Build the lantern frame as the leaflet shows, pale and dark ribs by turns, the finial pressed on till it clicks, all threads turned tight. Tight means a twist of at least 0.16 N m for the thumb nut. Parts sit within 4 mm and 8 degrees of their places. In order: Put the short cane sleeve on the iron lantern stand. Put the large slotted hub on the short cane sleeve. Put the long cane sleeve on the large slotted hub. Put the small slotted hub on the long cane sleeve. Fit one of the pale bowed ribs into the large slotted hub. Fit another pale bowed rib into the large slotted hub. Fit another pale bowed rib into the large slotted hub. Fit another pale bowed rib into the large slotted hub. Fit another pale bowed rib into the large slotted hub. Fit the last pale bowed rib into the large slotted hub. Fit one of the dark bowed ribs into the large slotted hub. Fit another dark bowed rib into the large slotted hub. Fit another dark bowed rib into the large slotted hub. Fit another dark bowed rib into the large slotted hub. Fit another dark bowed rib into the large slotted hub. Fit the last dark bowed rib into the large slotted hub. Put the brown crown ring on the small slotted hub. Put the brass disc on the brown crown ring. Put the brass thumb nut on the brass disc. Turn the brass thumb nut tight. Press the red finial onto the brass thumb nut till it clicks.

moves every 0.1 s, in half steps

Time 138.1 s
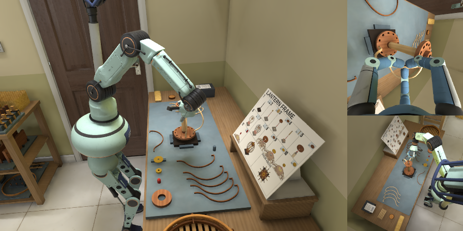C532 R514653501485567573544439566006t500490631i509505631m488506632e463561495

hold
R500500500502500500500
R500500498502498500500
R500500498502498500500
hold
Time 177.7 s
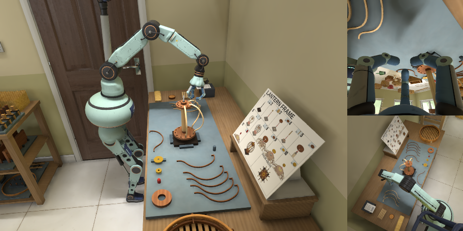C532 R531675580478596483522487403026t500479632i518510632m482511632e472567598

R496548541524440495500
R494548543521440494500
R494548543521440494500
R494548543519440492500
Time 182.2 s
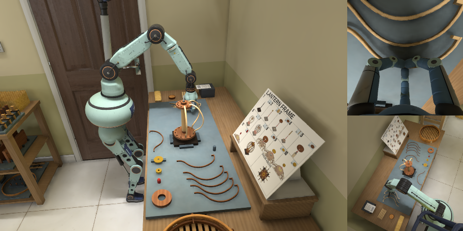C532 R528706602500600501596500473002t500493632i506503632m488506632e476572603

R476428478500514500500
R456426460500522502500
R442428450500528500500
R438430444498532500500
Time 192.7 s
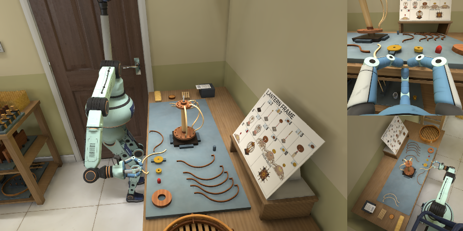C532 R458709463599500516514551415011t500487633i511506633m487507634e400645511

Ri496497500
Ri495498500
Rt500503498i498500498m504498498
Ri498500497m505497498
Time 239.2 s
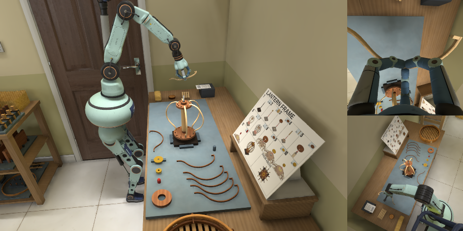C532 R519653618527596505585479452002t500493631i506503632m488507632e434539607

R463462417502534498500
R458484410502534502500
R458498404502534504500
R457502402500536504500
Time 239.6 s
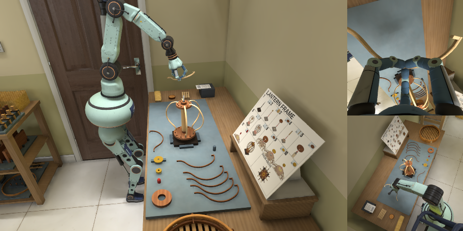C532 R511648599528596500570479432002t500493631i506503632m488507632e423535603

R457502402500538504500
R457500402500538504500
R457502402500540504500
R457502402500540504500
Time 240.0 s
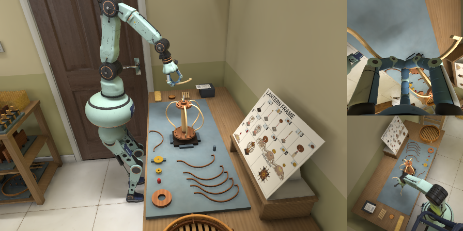C532 R502648577525597494548482414002t500493631i506503632m488507632e419534601

R459502402500540502500
R459502402498540502500
R459502402498540502500
R459502400500540502500
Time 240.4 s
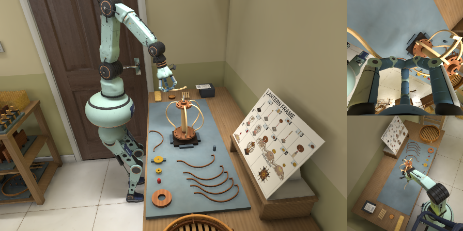C532 R494648559522597489525483405002t500493631i506503632m488507632e419534598

R459502402500538500500
R460502408500536500500
R476500444498524500500
R492500479
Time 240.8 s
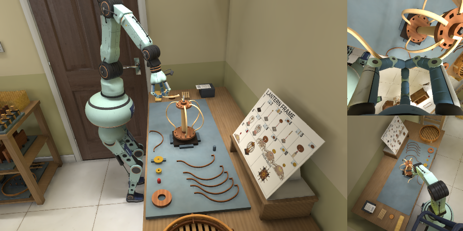C532 R485648538519597484497484401002t500493631i506503632m488507632e420535594

hold
R500502500
hold
hold
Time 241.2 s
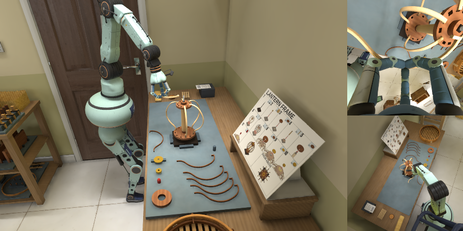C532 R485648538519597483497483401002t500493631i506503632m488507632e420535594

R484500460500516500500
R465500419500530498500
R457502400500536498500
R459500400500536498500
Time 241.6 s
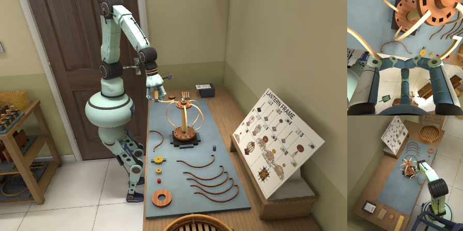C532 R479648524517597480480484403002t500493631i506503632m488507632e422536589

R457500400500536496500
R457500402498534496500
R457500402498532496500
R457500402498530496500
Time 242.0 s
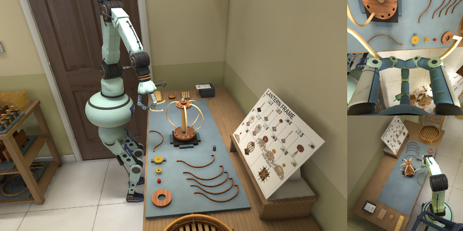C532 R470648503514596477455485412002t500493631i506503632m488507632e424539579

R459504402496530496500
R464514403498530496500
R467538415502528498500
R473564431506526499500
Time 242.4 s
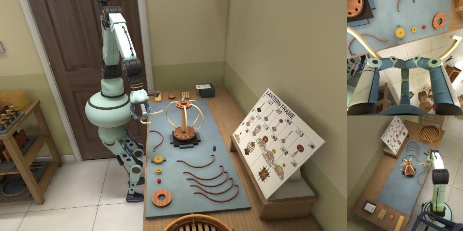C532 R462652482511596475437487423002t500493631i506503632m488507632e426544566

R481586456512520501500
R492600479514516503500
R499604492515512504500
R502606498517510504500
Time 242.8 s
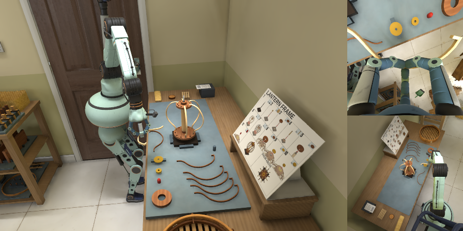C532 R460672476506599484428493431002t500493631i506503632m488507632e431556550

R502606500517510504500
R502606500515510504500
R502602500512510503500
R502594500510508503500
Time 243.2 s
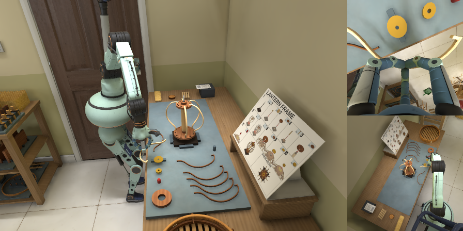C532 R460693477502600494423498436002t500493631i506503632m488507632e436571537

R500570498506506503500
R500546500504504502500
R500524500502504500500
R500512500
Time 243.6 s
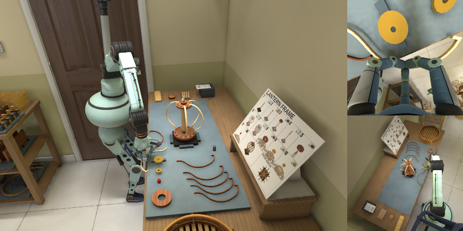C532 R460707477500600500420500439002t500493631i506503632m488507632e439580532

hold
hold
hold
R496508500497496494500
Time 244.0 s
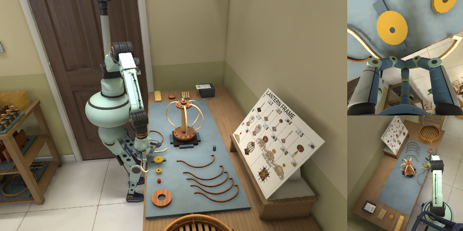C532 R460707477501600499421500439002t500493631i506503632m488507632e439580532

R494518501497494490500
R494520501
R498516500
R500510500
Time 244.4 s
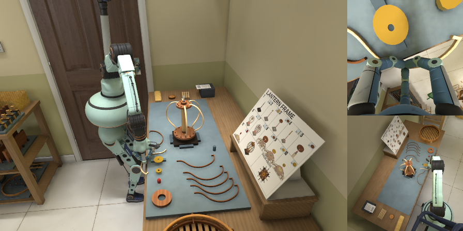C532 R459711477505600498422503438002t500493631i506503632m488507632e438581530

Rt500504497i494497495m506496496
Rt500501499i498499499m502499499
Rt500499500i501501500m499500500
Rt500497500i503502500m497502500
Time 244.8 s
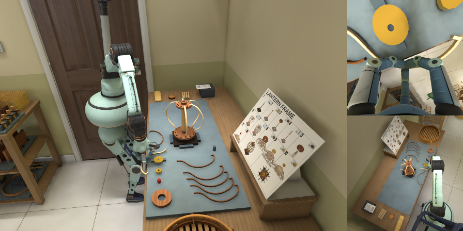C532 R459711477505600498422503438004t500492632i507504632m487507632e438581530

Rt500495500i505503500m496503500
Rt500488502i510506500m491506500
Rt500490501m493504501
Rt500491502m498501501
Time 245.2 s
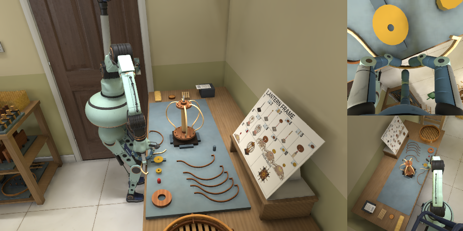C532 R459711477505600498422503438021t500483632i515508632m481512632e438581530

Rt500494501i503502501
hold
hold
Rm501499500
Rt500498501
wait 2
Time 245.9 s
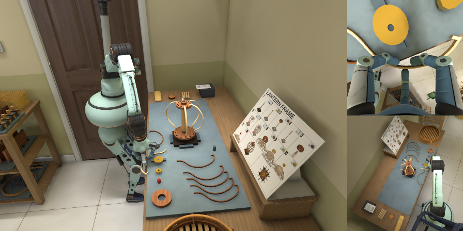C532 R459711477505600498422503438025t500478632i517510633m482510633e438581530

R500482500t500499502
R496466498504498496500
R489464489516496484500t500501500
R484470478529494469500t500502499
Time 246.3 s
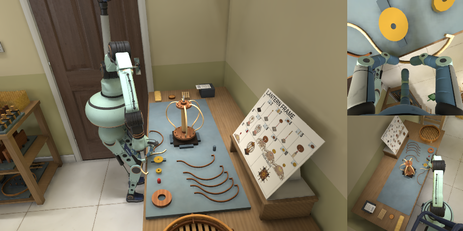C532 R458706476509599503423509437026t500478634i517510633m482510633e434579530

R481478472531490454500
R481486472528488445500
R481490474520490440500
R481492476513492436500
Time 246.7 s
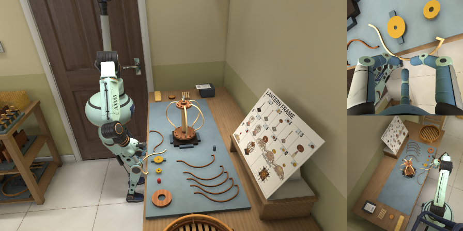C532 R455702471543587524439548437025t500479633i517510633m482510633e420588520

R484494478505492433500
R484496480499494434500
R484496482493496432500
R486496483489498435500
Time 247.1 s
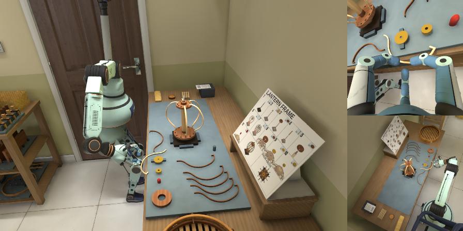C532 R453700467573562529467569435025t500479633i517510633m482510633e406603512

R486496483483502435500
R488498485477504438500
R488498485474504442500
R489498487474506446500
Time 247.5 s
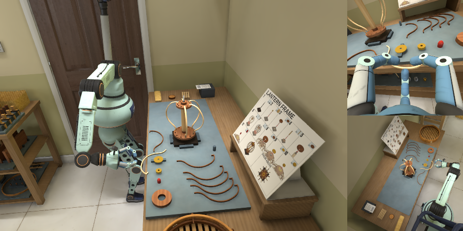C532 R451697463595522521502565424025t500479633i517510633m482510633e398620510

R491500491475506456500
R493502495481506468500
R498502496488504481500
R500500498495502490500
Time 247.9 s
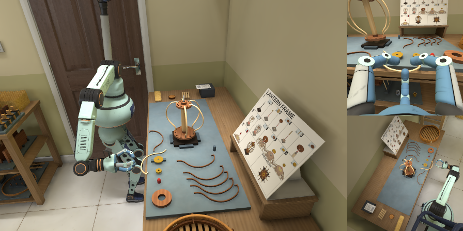C532 R450696461599501516513552415025t500479633i517510633m482510633e395632510

hold
hold
hold
R500518500
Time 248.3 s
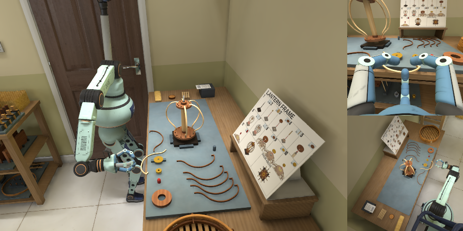C532 R450696461599500516514551415025t500479633i517510633m482510633e395632510

R500536500
R504548502
R510550503500502500500
R519538504
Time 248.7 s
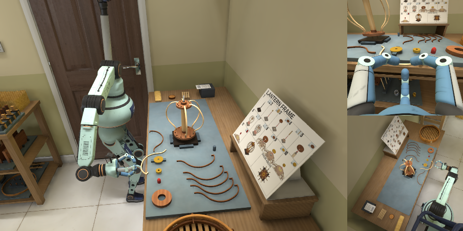C532 R451705462599499516514551415025t500479633i517510633m482510633e396642511

R527520505
R531508505
R529504505
R518502502
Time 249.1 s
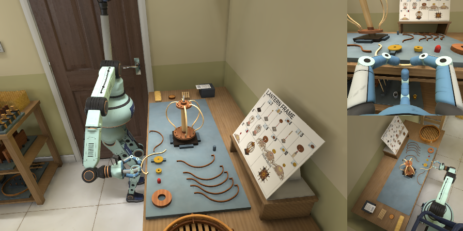C532 R457708463599499516514551415025t500479633i517510633m482510633e399644511

hold
hold
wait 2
Rt500505500i496497500m504497500
hold
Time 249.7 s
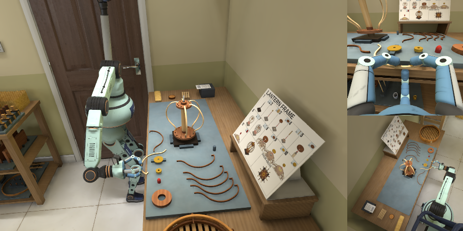C532 R457708463599500515513551415023t500480633i517510633m483510633e400644511

Ri495497500m505497500
Rt500504500i495498500m505498500
Rt500504500i495498500m505498500
Rt500504500i495497500m501500500
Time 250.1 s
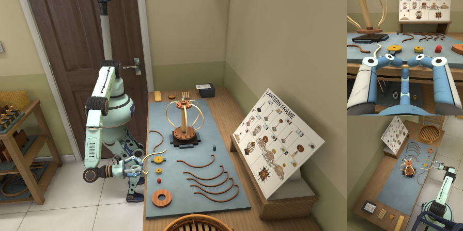C532 R457708463599500515514551415012t500486633i512507633m487507634e400644511

Rt500500499i498499498m503498498
Rt500500498i497499497m504497496
Rt500502498i496499497m507496496
Rt500502499i497500499m506497497
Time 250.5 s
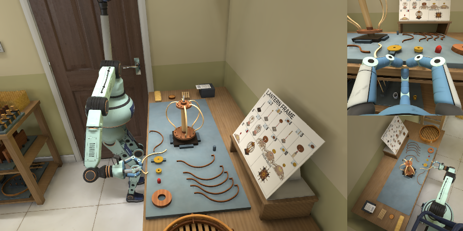C532 R457708463599500515514551415010t500486632i510505632m488507633e400644511

Rt500502500
hold
hold
Rt500503498i494499497m508495495
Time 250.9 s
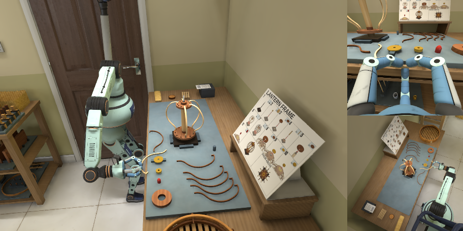C532 R457708463599500515514551415009t500487632i510505632m488507633e400644511

Rt500506497i491498495m511493493
Rt500506496i490497494m511493492
Rt500505497i491498495
Ri492500496
